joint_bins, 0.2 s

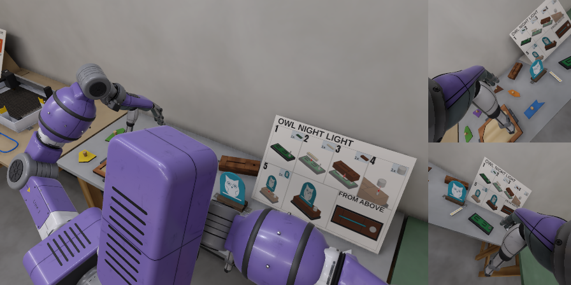R joints 155 26 -78 132 -85 100 -74, 355 -10 245, 0 0 -100, 100 0 0, 96, tips 15 -12 123, 21 106 124, 4 106 125, -13 107 122. L joints 40 93 38 103 95 -98 15, 403 443 308, 0 0 -100, -100 0 0, 96, tips 15 12 123, 21 -106 124, 4 -106 125, -13 -107 122. Torso joints 347. Base. Camera 17 -290 892, 52 58 -62, 73 -68 -2

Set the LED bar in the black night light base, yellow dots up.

128 127 128 127 128 128 128 255 128 128 128 128 128 128 128 128 128 128 128 128 128 128 128 127 128 128 127 255 128 128 128 128 128 128 128 128 128 128 128 128 128 128 130 124
